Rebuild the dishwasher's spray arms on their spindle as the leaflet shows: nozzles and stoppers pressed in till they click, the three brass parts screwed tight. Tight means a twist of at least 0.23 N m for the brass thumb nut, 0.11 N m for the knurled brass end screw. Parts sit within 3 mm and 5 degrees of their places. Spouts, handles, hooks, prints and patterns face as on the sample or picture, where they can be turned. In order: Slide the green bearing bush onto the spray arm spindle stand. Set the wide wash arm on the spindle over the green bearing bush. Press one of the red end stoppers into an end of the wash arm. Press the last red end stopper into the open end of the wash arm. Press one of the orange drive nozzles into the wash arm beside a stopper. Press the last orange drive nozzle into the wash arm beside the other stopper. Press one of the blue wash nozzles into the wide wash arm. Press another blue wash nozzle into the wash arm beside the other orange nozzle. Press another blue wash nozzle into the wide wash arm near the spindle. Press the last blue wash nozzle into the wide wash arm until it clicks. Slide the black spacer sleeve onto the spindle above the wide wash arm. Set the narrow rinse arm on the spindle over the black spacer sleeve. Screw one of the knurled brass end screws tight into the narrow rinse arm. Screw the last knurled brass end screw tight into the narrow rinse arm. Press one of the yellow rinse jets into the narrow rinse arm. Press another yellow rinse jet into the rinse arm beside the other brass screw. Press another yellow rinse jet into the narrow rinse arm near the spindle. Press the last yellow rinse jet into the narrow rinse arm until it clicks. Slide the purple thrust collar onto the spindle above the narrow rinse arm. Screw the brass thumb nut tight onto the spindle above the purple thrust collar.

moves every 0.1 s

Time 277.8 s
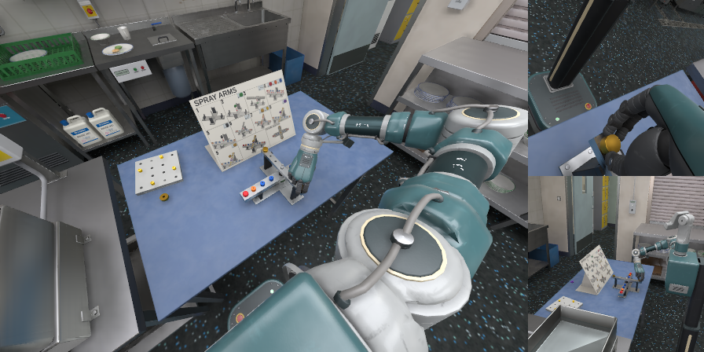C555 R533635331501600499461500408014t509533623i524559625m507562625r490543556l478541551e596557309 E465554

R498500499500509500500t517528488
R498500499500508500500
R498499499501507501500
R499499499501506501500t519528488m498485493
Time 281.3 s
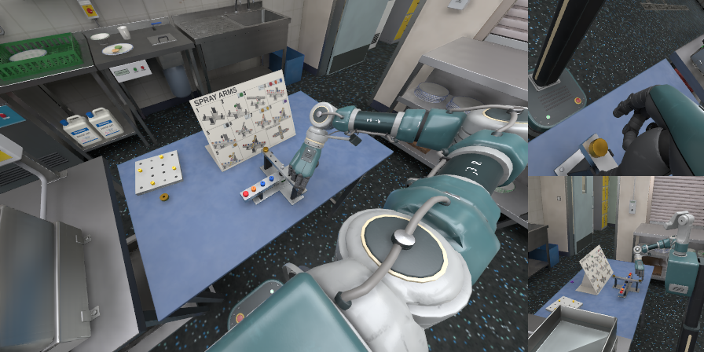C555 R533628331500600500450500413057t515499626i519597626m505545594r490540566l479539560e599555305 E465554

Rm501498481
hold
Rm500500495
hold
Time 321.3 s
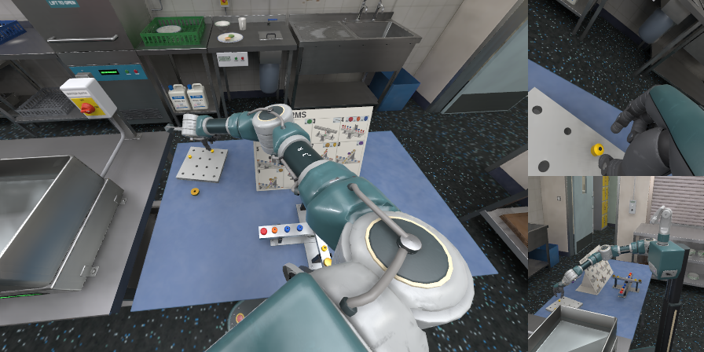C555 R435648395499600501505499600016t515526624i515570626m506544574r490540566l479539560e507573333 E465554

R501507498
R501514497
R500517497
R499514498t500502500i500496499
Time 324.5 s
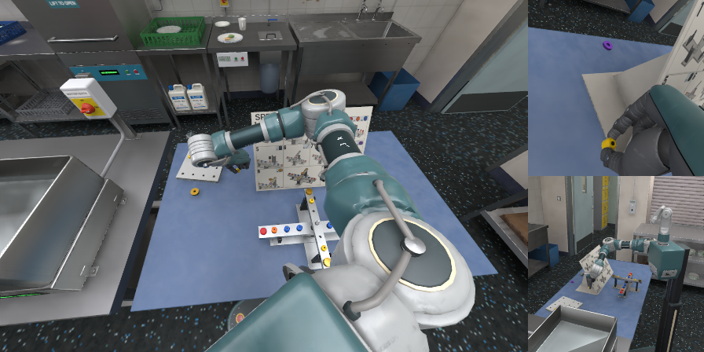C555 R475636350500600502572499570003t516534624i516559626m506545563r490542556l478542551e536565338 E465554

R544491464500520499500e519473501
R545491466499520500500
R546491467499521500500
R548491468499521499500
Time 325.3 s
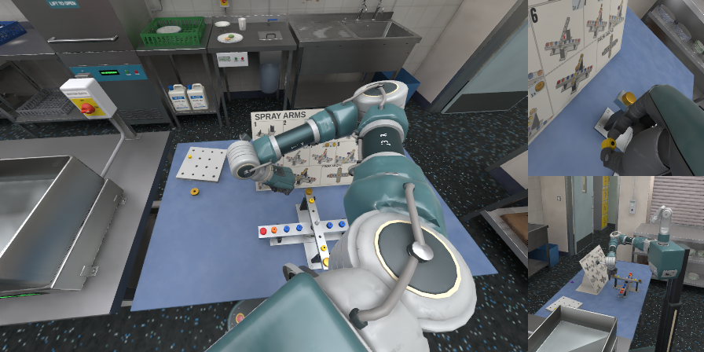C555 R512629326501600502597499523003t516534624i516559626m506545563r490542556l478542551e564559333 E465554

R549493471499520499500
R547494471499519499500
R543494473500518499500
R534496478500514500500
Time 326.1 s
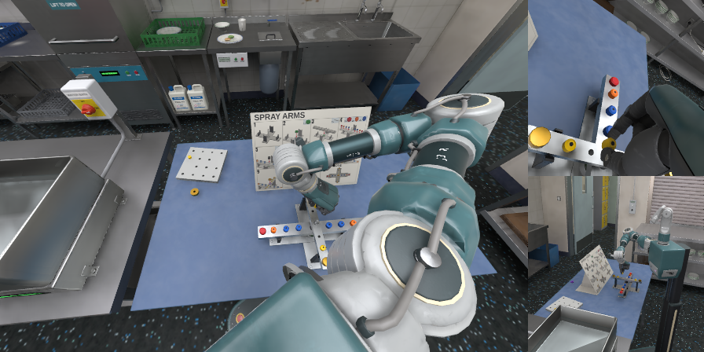C555 R540625309501600501599499483003t516534624i516559626m506545563r490542556l478542551e589555316 E465554

hold
hold
R500506499500500499500
R500512499
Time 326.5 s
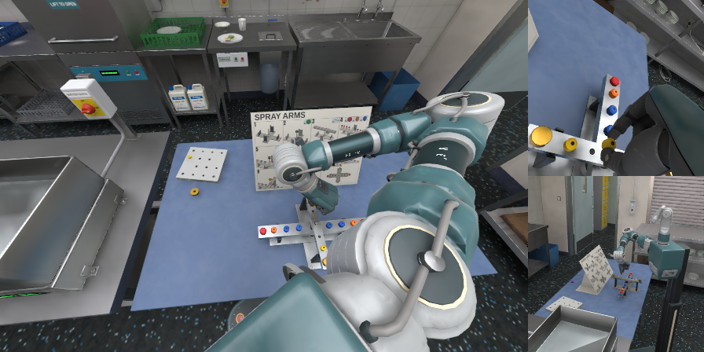C555 R540625309501600501599499483003t516534624i516559626m506545563r490542556l478542551e589555317 E465554

R499514500
R499514500500500500500
R499512498
R499509498
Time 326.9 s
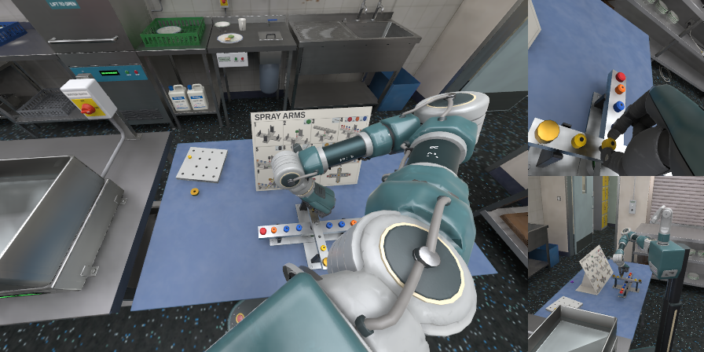C555 R540631310502600500599498483003t516534624i516559626m506545563r490542556l478542551e587556319 E465554

R500506498
R500506499
hold
hold
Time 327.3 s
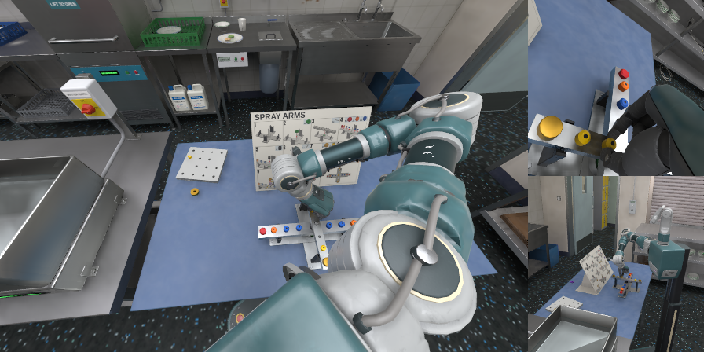C555 R540634310502600500599498483003t516534624i516559626m506545563r490542556l478542551e586557319 E465554

Rt503511497r500501500
hold
Rt502509498i501491498
Rt500503499i500497499r500499500
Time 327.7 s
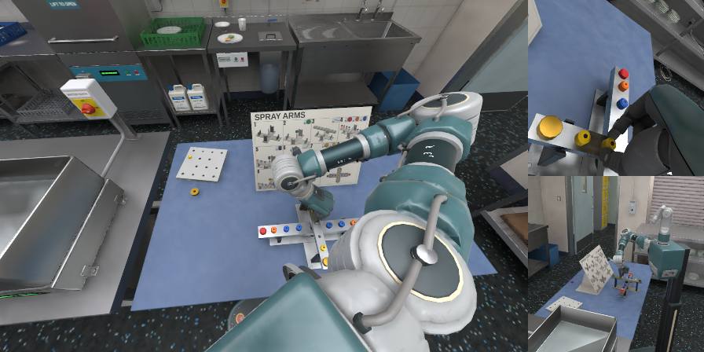C555 R540634310502600500599498483003t516534624i516559626m506545563r490543556l478542551e586557319 E465554

Rt499500500i500501500
Rt499499500
Rt500498500i500502500
Rt500498500i500502500
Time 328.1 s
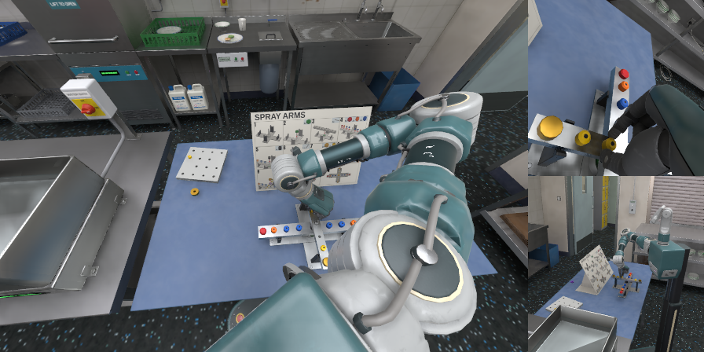C555 R540634310502600500599498483006t516532624i516561626m506545563r490542556l478542551e586557319 E465554

Rt500496500i500504500
Rt500497500m500500502r500499502l500499501
Ri499503500m500501504r500497503l501497503
Ri499501499m500499504r500499506l501498505
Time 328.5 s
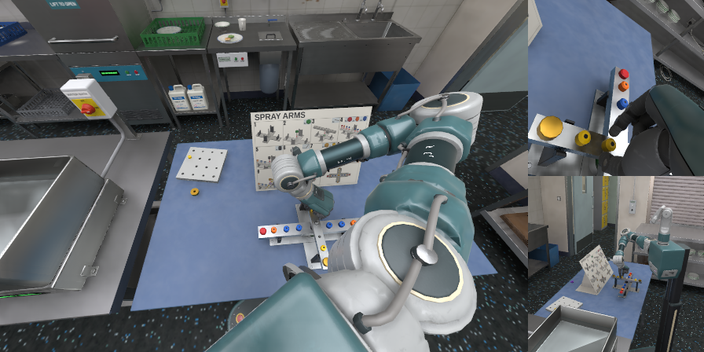C555 R540634310502600500599498483012t515529624i516565626m506545565r490541558l478540552e586557319 E465554

Rm500498507
R499496498m500499506r500499503l500500502
R500492498m500501504r500500502l500500502
R500491498m500500502r500500502
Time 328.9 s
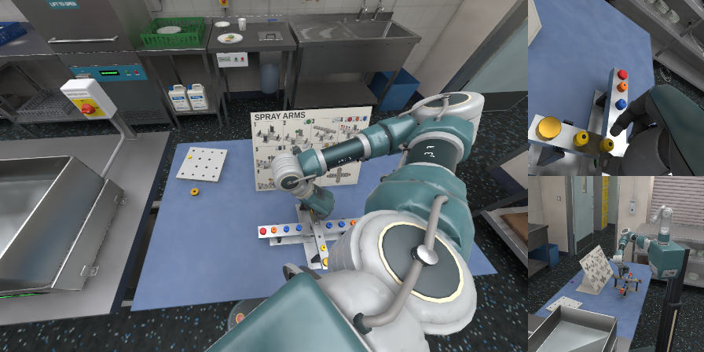C555 R540633309502600500599498483011t515529624i515565625m507544572r491540563l479539556e587557319 E465554

R500493499t500503500i500498500m500500503r500501503l500500504
R499496499t500505500i500496500
hold
R499499498t499504500i500496500
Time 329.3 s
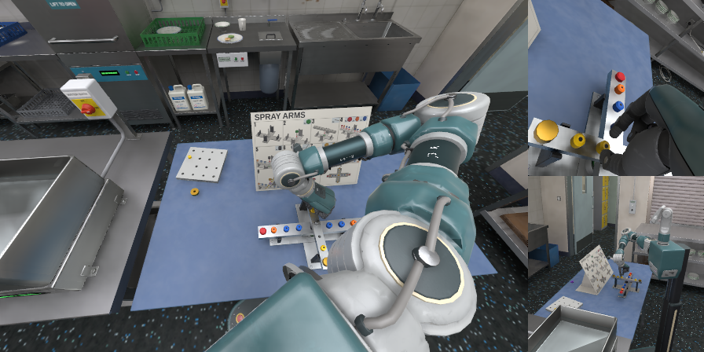C555 R540631310502600500599498483006t516532624i515562625m507544575r491540565l478539560e587556318 E465554

Rt499504500i500496500
Rt499504500i500496500
R500500499t500504500i500496500
R500504499t500504500i500496500
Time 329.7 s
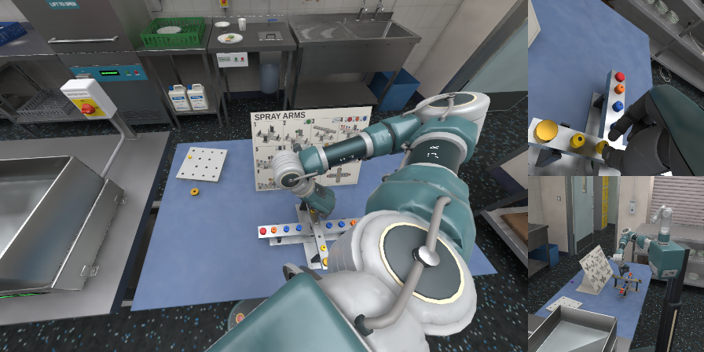C555 R540631310502600500599498483000t515537624i516558625m507544575r491541566l478539560e587556318 E465554

R500508499t500504500i500495500
R500510500t500505500i500495500
R501510500t500502500i500498500
Rt501504498i501495498m500500499l500500499
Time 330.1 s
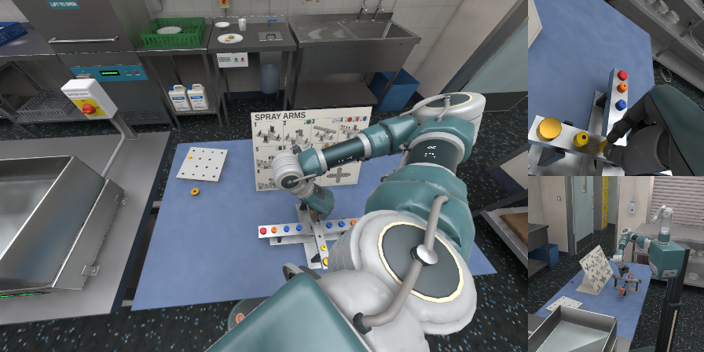C555 R540633310502600501599498483000t514540625i516556626m507544575r491541566l478539560e587557319 E465554

Rt502506497i502492496m500500497r499500498l501500497
R501509500r500500497
Rt502507498m500500497l501500497
R501507499i501493498m500500497r500500497l500500498
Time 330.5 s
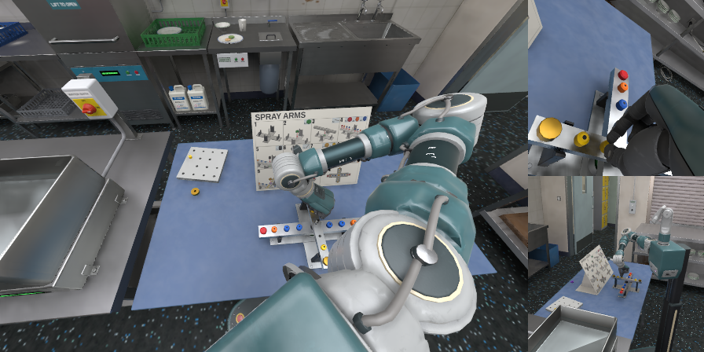C555 R541633311502600501599498483000t513539624i517555625m507544572r490540563l479539557e588557319 E465554

R500503499
R500499498m500500497l500501498
R500498498500500500500r500501498
R499496497
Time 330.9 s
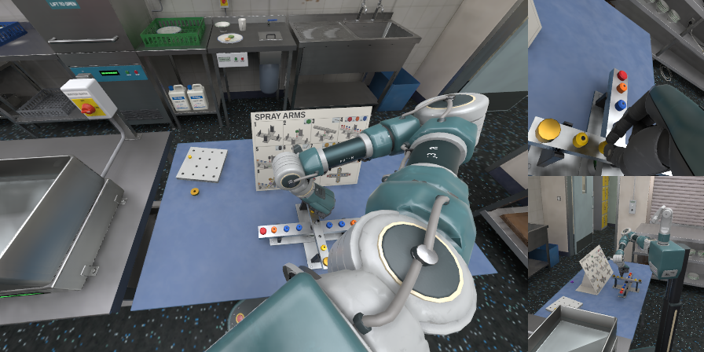C555 R540633310502600500599498483000t514540624i517553625m507544568r490541561l479540555e588557318 E465554

R499492497t502507498i501494498m500500499
R498488499m500500499
R491489503500496500500t501501499i500499499m500500501r500500501l500500501
R482493508500492500500t501492500i499508500m500499504r500500503l500499502
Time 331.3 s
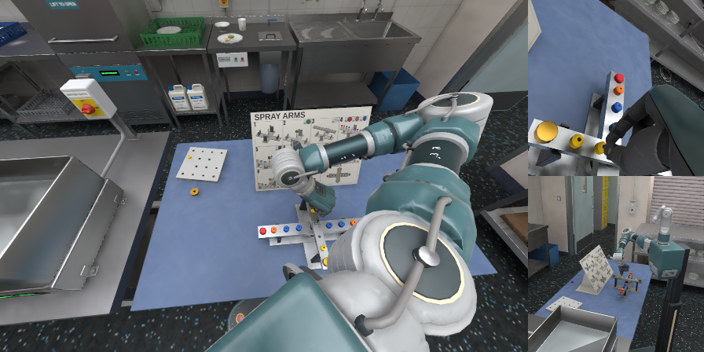C555 R540629310502600501599498484000t514542623i517552625m507544567r490541560l479540554e587556319 E465554

R472496514500487500500t501486501i498514501m500500506r500500504l501498503e472493523
R464498518500483500500t500486501i498514501m500500505l501498503e463492526
R460500521500481500500e459495525
R459502521500481500500r499500502l500500502e461496522
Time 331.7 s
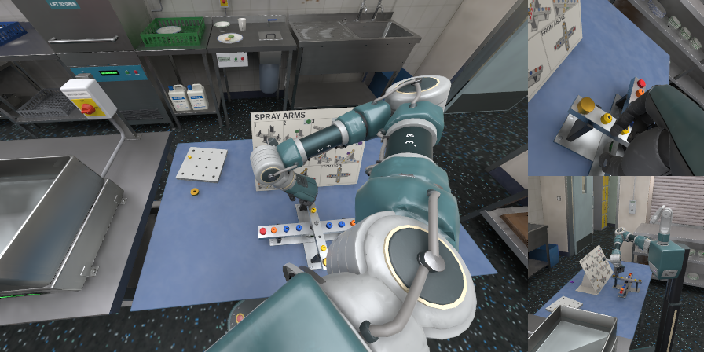C555 R526628317502600501600498507013t515527624i515567625m507544574r490541564l479538558e572554329 E465554

R460503521501481500500t500499500i500501500
R460503521501480501500
R460504521500480501500r500499501l500501501
R460504521500481500500
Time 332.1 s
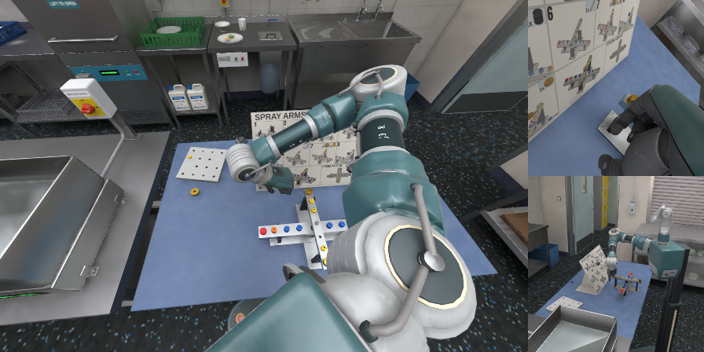C555 R509630327501600501594498535015t515526624i515567625m507544574r490541565l479539559e556553336 E465554

R461505521501481500500
R461505522501480500500
R461506522500480501500e471496504
R460506522500481501500
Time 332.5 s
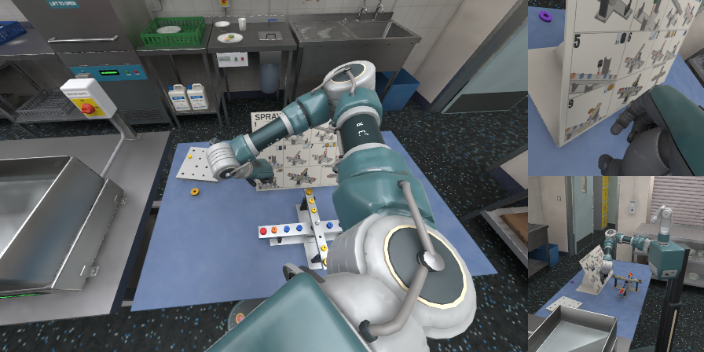C555 R492632336501600501580498560015t515526624i515567625m507544574r490540566l479539560e543552339 E465554

R461505521501481501500
R461505522501481501500
R461506522500480500500
R461507522500480500500
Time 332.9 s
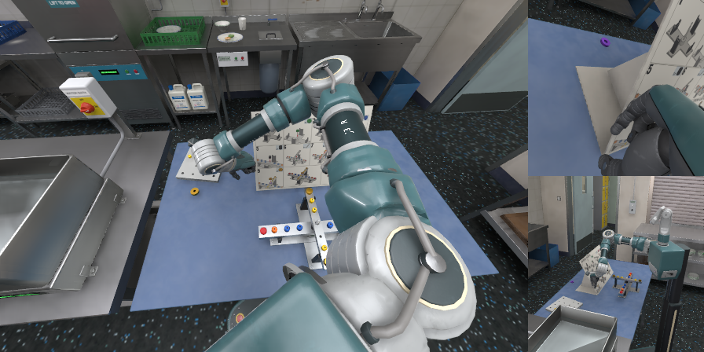C555 R478634345501600501564499577015t515526624i515567625m507544574r490540566l479539560e533551339 E465554

R461507522501481501500
R462507522501481501500
R462507522500481501500
R462507522500480501500
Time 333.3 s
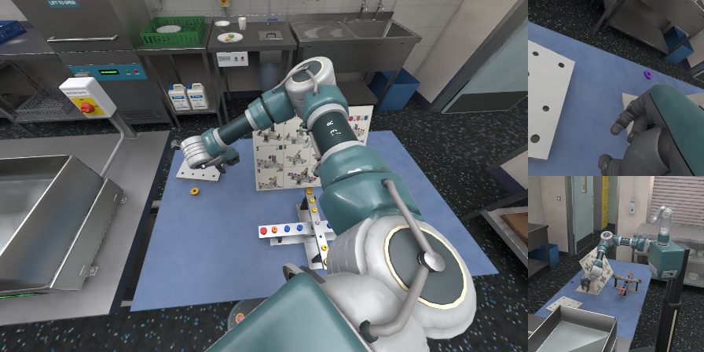C555 R460637355500600501536499593015t515526624i515567625m507544574r490540566l479539560e524552339 E465554

R461507522501480501500
R462507523501481500500
R462508523500481500500e478504497
R462508523500481501500
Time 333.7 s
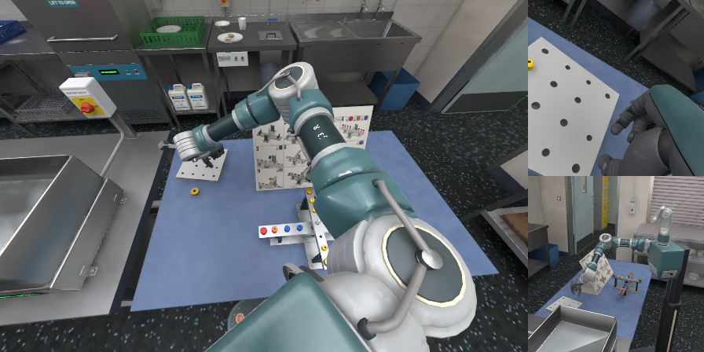C555 R443641365500600501509499600015t515526624i515567625m507544574r490540566l479539560e515554338 E465554

R462508522500481501500
R462508522500481501500
R462507523501480501500
R462507523501481501500
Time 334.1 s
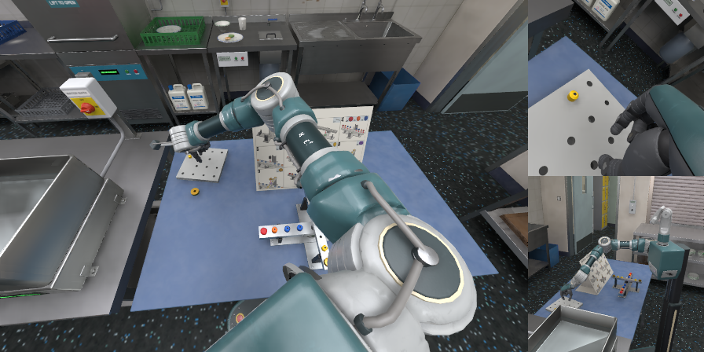C555 R427645375500600501481499598015t515526624i515567625m507544574r490540566l479539560e506558335 E465554

R463507522500482501500
R466506520500483501500
R473505515500486501500
R482503510500491501500
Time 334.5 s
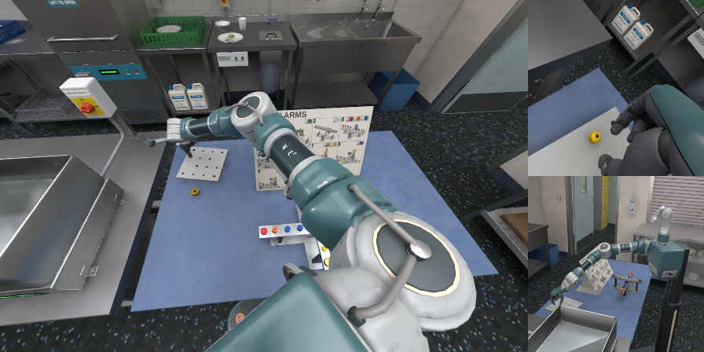C555 R414648383500600500458500591015t515526624i515567625m507544574r490540566l479539560e495566330 E465554

R491501504500495502500
hold
R501499499
R501499498501501500500
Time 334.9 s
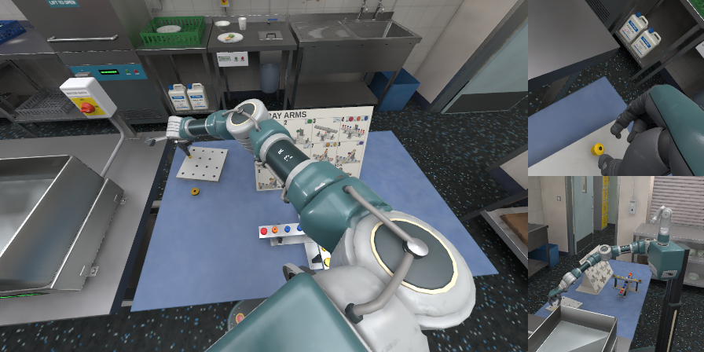C555 R411648385498600500454499589015t515526624i515567625m507544574r490540566l479539560e493568329 E465554

R500500498
hold
R500499498500500500500
R501499498
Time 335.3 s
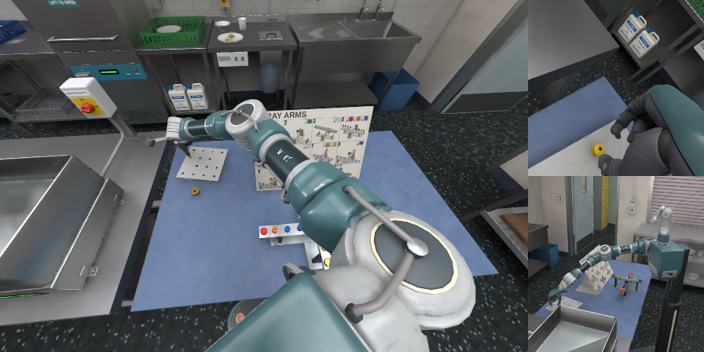C555 R411648385498600501454499589015t515526624i515567625m507544574r490540566l479539560e493568328 E465554

R501500498
R501506498
R500513498
R500517498
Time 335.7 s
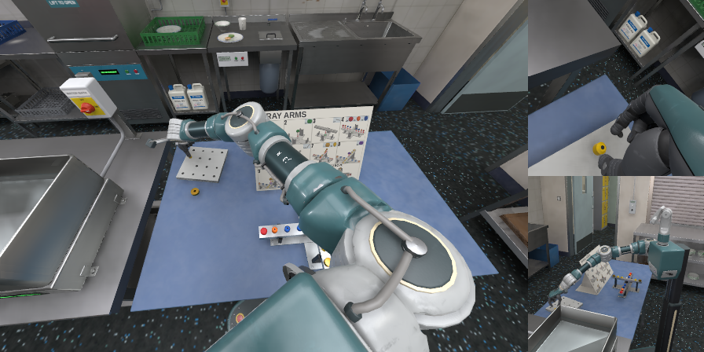C555 R411651385498600501454499589015t515526624i515567625m507544574r490540566l479539560e492570328 E465554

R500515498t500502500i500497500
R500509498500500500500t500505500i500495500
R501504498i500495500
Rt500504500i500495500
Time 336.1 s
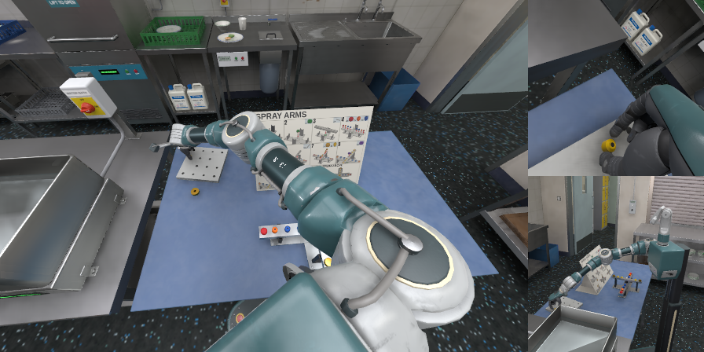C555 R411656385498600500454499589009t515530624i515563625m507544574r490540566l479539560e490574326 E465554

Rt500504500i500495500
Rt500504500i501495500
Rt500504500i501494500
Rt500503499i500496499l500500499
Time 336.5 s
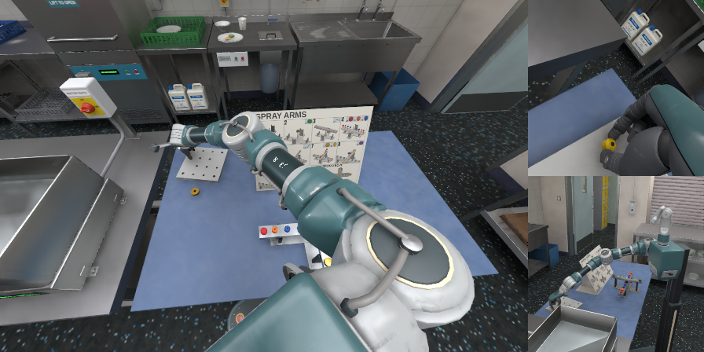C555 R411656385498600500454499589004t515532625i516559626m507544574r490540566l479539560e490574326 E465554

Rt501507498i501492497m500500498r500500498l500500498
Rt501511496i502489495m500500497r500500497l501500497
Ri502490496m500500497
Rt501513496i502489496m500500497r500500497l501501497
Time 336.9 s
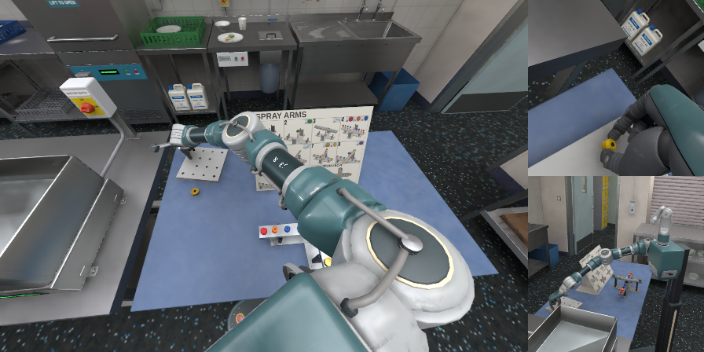C555 R411656385498600500454499589003t515533624i516558625m507544571r490540563l479539557e490574326 E465554

Rm500500497r500500497
R501498497t501512497m500500497l500500498
Rm500500497r500500497l500500498
hold
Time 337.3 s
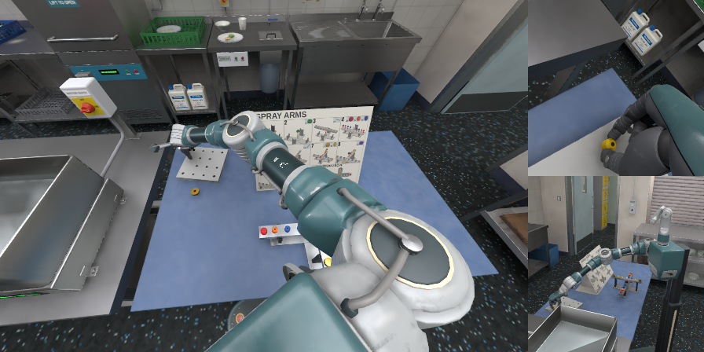C555 R411656385498600500454499589003t515533624i516558625m507544568r490540560l479540555e491573326 E465554

Rm500500497r500501497l500501498
hold
Rt502512496m500500497r500501498l500501498
R501497498
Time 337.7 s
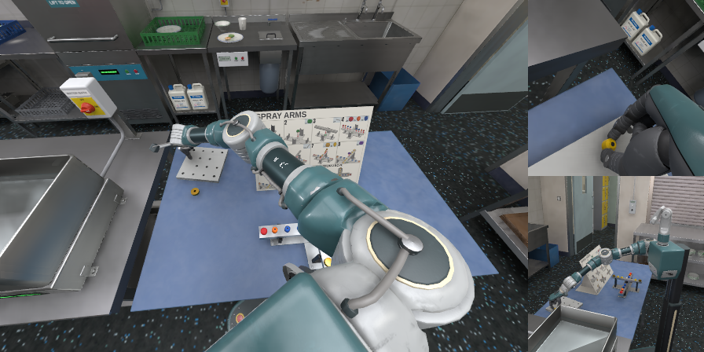C555 R411656385498600500454499589003t515533624i516558625m507544565r490541557l478541552e491573326 E465554

R501494498
R501489498m500501499r500501499l500501499
R500484498
R502482492
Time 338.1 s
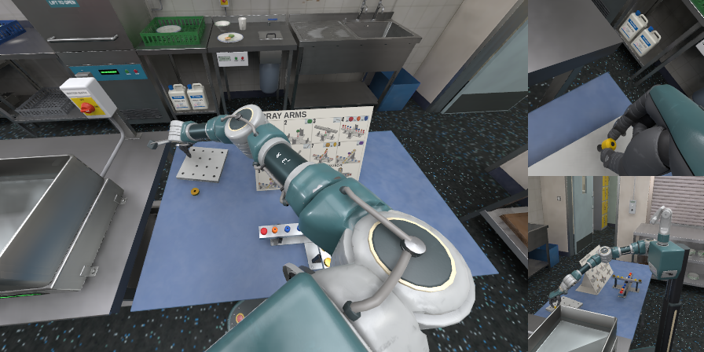C555 R411651385498600500454499589003t515533624i516558625m507545563r490542556l478542551e492570327 E465554

R505482483500502500500r500502499
R510482472500504500500
R514482461500505500500
R516482454500506499500
